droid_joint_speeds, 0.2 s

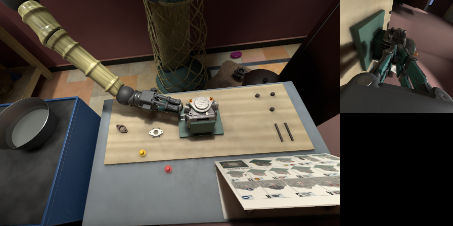R joints 92 63 42 99 65 -47 -79, 751 -314 102, 63 78 0, 0 0 100, 12. Torso joints 742. Camera 1079 -403 670, -48 9 -87, 36 93 -10

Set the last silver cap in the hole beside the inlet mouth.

[-0.01, -0.01, 0.00, -0.02, 0.00, -0.02, 0.01, 0.93, 0.000]
